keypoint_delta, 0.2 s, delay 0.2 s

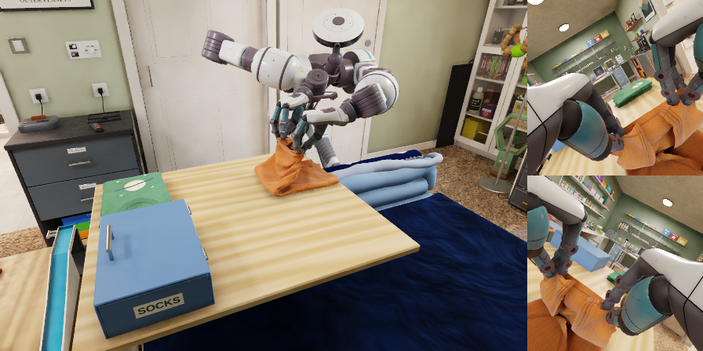R 55 402 1084, -32 88 -35, -69 -46 -55, 0, tips 22 48 153, 36 62 154, 6 61 153. L 105 401 961, -47 88 -5, 85 47 22, 0, tips 20 -45 154, 29 -62 155, 5 -62 153. Base. Camera 1407, -1 46 89, 100 2 0

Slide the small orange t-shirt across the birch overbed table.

R517510502509505507508507506t503527489i493484492m500493496 L515512501512504506511506506t505469487i500520491m501506497 B500500500
